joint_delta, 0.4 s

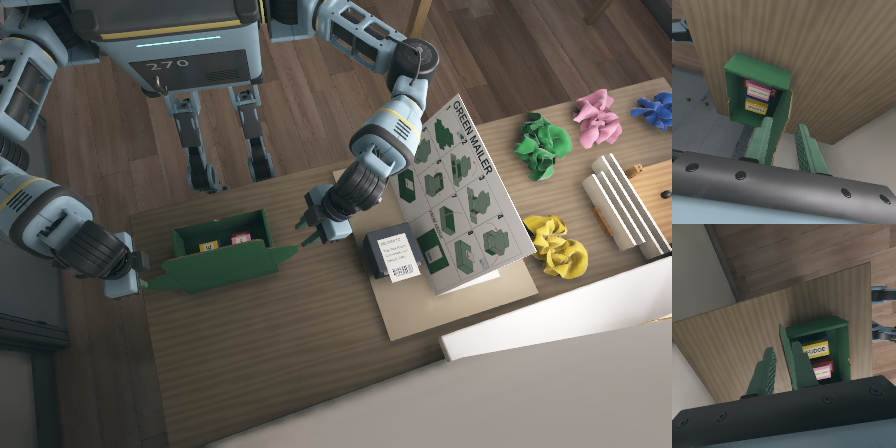R joints 113 23 -81 69 88 -100 -47, 600 -159 233, -3 -1 -100, -100 -5 3, 22. L joints 114 46 -87 86 112 -71 -43, 571 188 231, 4 -51 -86, 99 16 -4, 31. Torso joints 436. Base. Camera 875 134 1095, -34 14 -93, 21 98 7

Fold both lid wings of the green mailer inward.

R500500500499500500500500 L489483509446509466404494 B500500500
